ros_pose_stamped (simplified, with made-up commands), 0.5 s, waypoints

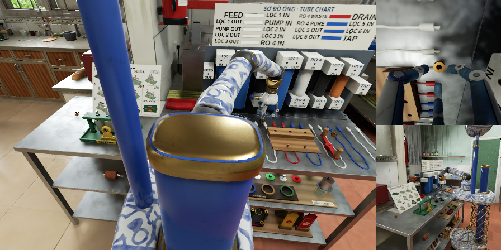R 590 -333 50, -1 -1 -100, 87 -50 0, 44, tips 0 -30 147, 26 15 147, -26 14 147. Base. Camera -346 3 649, 80 8 -59, 10 -99 0
pose: {position: {x: 0.5902, y: -0.3332, z: 0.0504}, orientation: {x: 0.865, y: 0.501, z: -0.006, w: 0.003}}
gripper: {position: 0.0436}
thumb: {thumb_x: 0.0000, thumb_y: -0.0301, thumb_z: 0.1467}
index: {index_x: 0.0256, index_y: 0.0150, index_z: 0.1465}
middle: {middle_x: -0.0257, middle_y: 0.0145, middle_z: 0.1467}
base: {forward: 0.0000, left: 0.0000, turn_left: 0.000}

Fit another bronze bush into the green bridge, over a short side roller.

pose: {position: {x: 0.5912, y: -0.3292, z: 0.0229}, orientation: {x: 0.863, y: 0.505, z: 0.001, w: 0.001}}
gripper: {position: 0.0439}
thumb: {thumb_x: 0.0000, thumb_y: -0.0299, thumb_z: 0.1471}
index: {index_x: 0.0259, index_y: 0.0152, index_z: 0.1466}
middle: {middle_x: -0.0260, middle_y: 0.0146, middle_z: 0.1468}
